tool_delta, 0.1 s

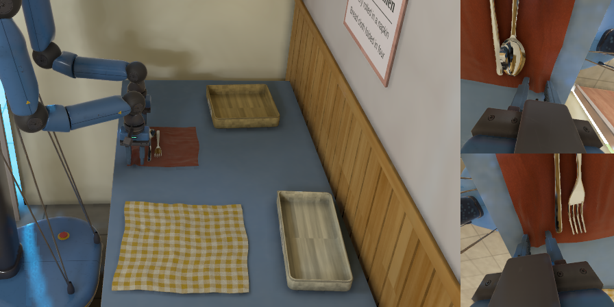R -248 1188 1650, 0 100 0, 100 0 7, 33. L -267 1188 1861, 0 100 0, -100 0 -8, 34. Base. Camera 1201, 4 57 82, 100 -6 0

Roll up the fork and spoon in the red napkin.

R502500503500500500492 L502500504500500500492 B500500500
